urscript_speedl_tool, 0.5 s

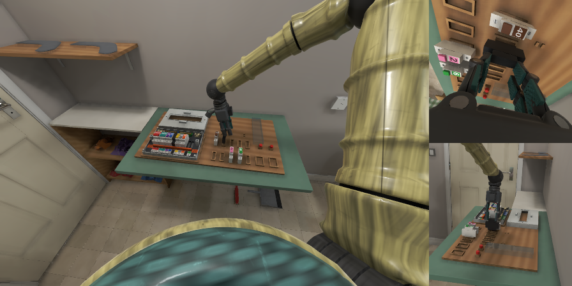R 71 508 592, 28 96 -4, 14 0 99, 44. Base. Head -12 46. Camera 627, 0 72 69, 100 0 0

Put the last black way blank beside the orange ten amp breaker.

speedl(in_tool([0.102, -0.041, -0.145, 0.00, 0.00, 0.00]), a=5)
rq_move(178)
set_base([0.000, 0.000, 0.000])
set_head([0.00, 0.00])
